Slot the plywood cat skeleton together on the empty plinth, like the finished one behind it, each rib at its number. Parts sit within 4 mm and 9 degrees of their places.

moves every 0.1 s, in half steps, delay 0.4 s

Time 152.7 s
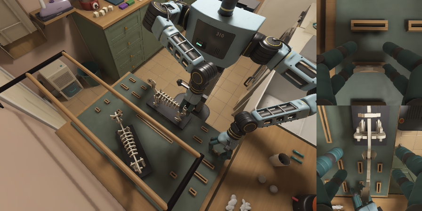C561 R539644332497600498563503578070t519457631i519543631m481543631r481457631e499578398 L575681285469587461422500563026t519522630i519481629m481472631r481528631e662607325

R396470557500452515500 L399426547500540500500m500504500r500496500
R393472560500450515500 L382426555500546500500m500505499r500495500
R393472560500450515500 L377424558500550500500
R395476561502450516500 L373424560500550500500m500506499r500494499
R395478561501450518500 L373422562499550502500e405464463
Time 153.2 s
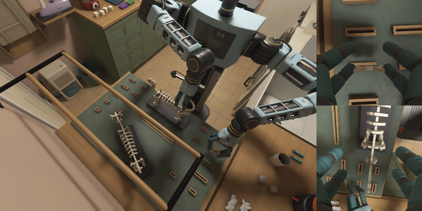C561 R528635338492600496548507588071t519457631i519543631m481543631r481457631e491573406 L568671289465587465429500570035t519526631i519475631m481471631r481529631e658604323

R395484561501450518500 L374424565499552502500m500506499r500493499e402460468
R393488560501450518500 L377424571499552502500m500507499
R393494560500450515500 L381426577500554500500
R393502560500450515500 L386428586500554500500m500508499r500492498
R395510561500450515500e456522596 L393432595502554501500
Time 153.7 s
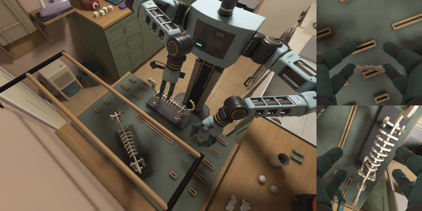C561 R507631349484598492515511598071t519457631i519543631m481543631r481457631e478571422 L544657299456587477455500589035t519526631i519475631m481472631r481528632e642598315

R395516561501450518500 L400436605501554503500
R395522561501450518500 L409440613501554503500m500509498r500492498
R396528559501450518500 L418442619499556502500r500491498
R396534559500450515500 L425446627499556502500m500510498e409476515
R396538559500450515500 L430450631502556501500
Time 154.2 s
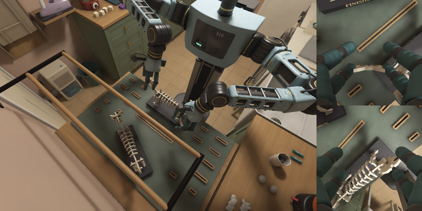C561 R486630360478596485481511597071t519457631i519543631m481543631r481457631e468574441 L521643315451587494489500599035t519526631i519474631m481472632r481528631e622592312

R397540560499450517500 L435454635502554501500m500511498
R397540560499452517500 L440456633502552501500r500490497
R403538558501454518500 L444458628501550503500
R410534552500456515500 L451462618499546502500m500511497
R427528542501464513500 L458470602501540503500m500512497r500489498
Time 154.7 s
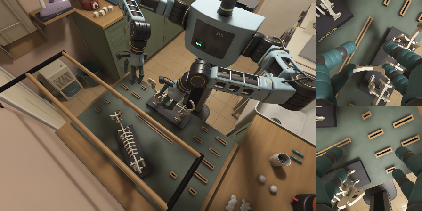C561 R466636370475594476449508585071t519457631i519543631m481543631r481457631e463584460 L505633338452587512525500597035t519526631i519474631m481472632r481528631e604587315

R445522531500472509500 L468482584502532501500
R468512519 L476494566502526501500m500512497
R485504509500492504500 L483504549502520501500m500512497r500488498
L490514533
R502498501 L496520518m500513497r500487497
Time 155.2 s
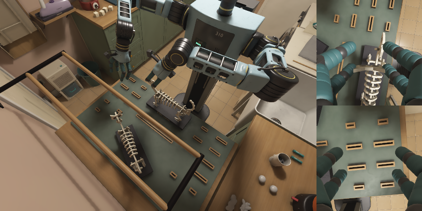C561 R448644380474591468426502567071t519457631i519543631m481543631r481457631e464593475 L494625362458587526554500584035t519526631i519474631m481472631r481528631e588586322

L501516507499502502500
Lr500486497
hold
hold
Lm500514496r500485496
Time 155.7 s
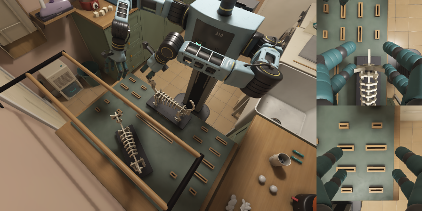C561 R444645382474591467422500563071t519457631i519543631m481543631r481457631e464595477 L491627370461587531562499578035t519526631i519474631m481473631r481528631e583588324

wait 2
Lr500484496
R504498500 L504500500m500515496
R508498497 L505500498
Lr500483496
hold
Lm500516496
hold
Lr500482495
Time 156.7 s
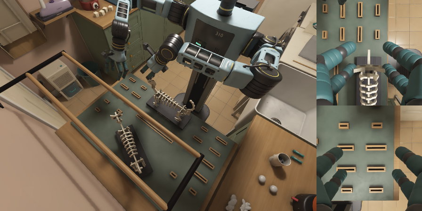C561 R445645382474591467422500563071t519457631i519543631m481543631r481457631e464594476 L491628370461587531562500578035t519526631i519474631m481473631r481528631e584588324

hold
Lm500517496
L502502501501502498500
L501504503500504496500r500481495
L501508503
L502508501m500518495
L504512502
L504512500r500481495
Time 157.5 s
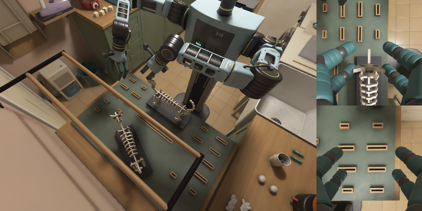C561 R445645382474591467422500563071t519457631i519543631m481543631r481457631e464594476 L491628370461587531563500578035t519526631i519474631m481473631r481527631e583589324

L504514500
L504514500m500519494
L504516502
L504516502m500520494r500480494
L504516502
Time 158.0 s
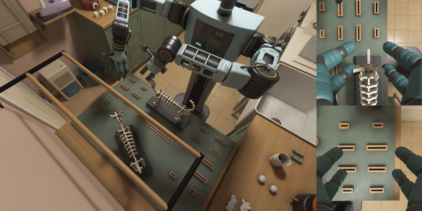C561 R445645382474591467422500563071t519457631i519543631m481543631r481457631e464594476 L491630370463587532564499577035t519526631i519474631m481472631r481527631e583590324

L504514500
Lm500520494
L503504499
Lm500521494r500479494
hold
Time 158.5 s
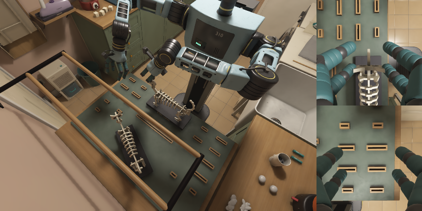C561 R445645382474591467422500563071t519457631i519543631m481543631r481457631e464594476 L491633370463587532564499577035t519526631i519474631m481473631r481527631e583591324

Lr500479493
hold
Lt500509500i500491500m500513496r500487495
Lt500519500i500481500m500501498r500499498
Lm500497499r500503499
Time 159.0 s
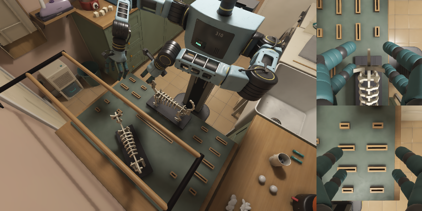C561 R445645382474591467422500563071t519457631i519543631m481543631r481457631e464594476 L491635370463587532564499577035t519526631i519474631m481473631r481527631e583591324

Lm500495500r500505500
Lm500493501r500508501
Lm500488501r500512501
Lm500488500r500512500
Lr500509500
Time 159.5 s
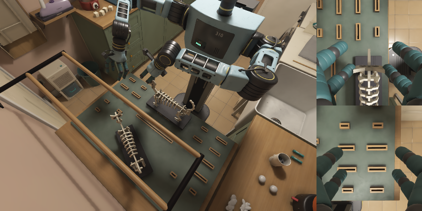C561 R445645382474591467422500563071t519457631i519543631m481543631r481457631e464594476 L491635370463587532564499577068t519543631i519459631m481470630r481530630e583591324

Lm500495500
hold
hold
hold
L504494502
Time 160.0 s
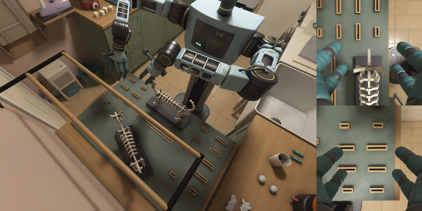C561 R445645382474591467422500563071t519457631i519543631m481543631r481457631e464594476 L491635370463587532564499577073t519545631i519456631m481458631r481542631e583591324

L504480502
L506460501
L512442497
L524432491e519466497
L545426482
L562424473
L576426466
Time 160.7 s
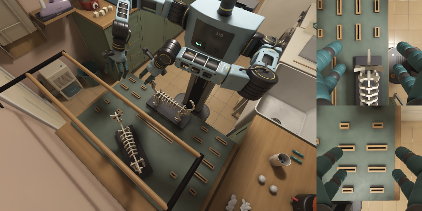C561 R445645382474591467422500563071t519457631i519543631m481543631r481457631e464594476 L491632370463587532564499577073t519545631i519456631m481455631r481544631e583590324

L583426464
L584428462
L584426462
L581428463
L578434466
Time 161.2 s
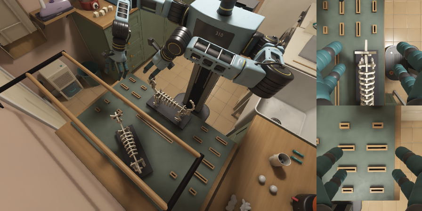C561 R445645382474591467422500563071t519457631i519543631m481543631r481457631e464594476 L500618365463587531564499577073t519545631i519456631m481455631r481545631e593583320

L564446473
L548460480
L530476487
hold
hold
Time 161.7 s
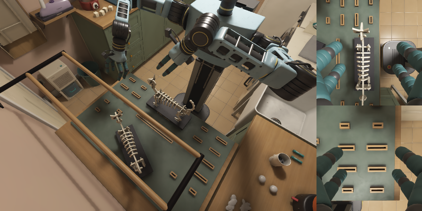C561 R445645382474591467422500563071t519457631i519543631m481543631r481457631e464594476 L515604358463587531564499577073t519545631i519456631m481455631r481545631e605581317

hold
L504498502
hold
hold
hold
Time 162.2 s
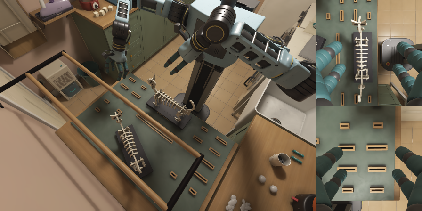C561 R445645382474591467422500563071t519457631i519543631m481543631r481457631e464594476 L520600356463587532564499577073t519545631i519456631m481455631r481545631e608580317

hold
hold
hold
hold
hold
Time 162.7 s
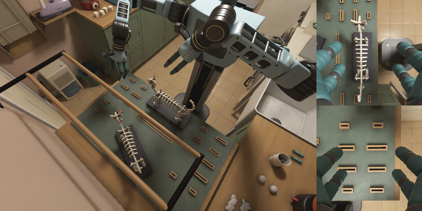C561 R445645382474591467422500563071t519457631i519543631m481543631r481457631e464594476 L520600356463587532564499577073t519545631i519456631m481455631r481545631e608580317

hold
hold
hold
hold
hold
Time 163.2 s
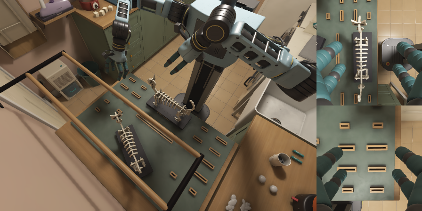C561 R445645382474591467422500563071t519457631i519543631m481543631r481457631e464594476 L520600356463587532564499577073t519545631i519456631m481455631r481545631e608580317

done
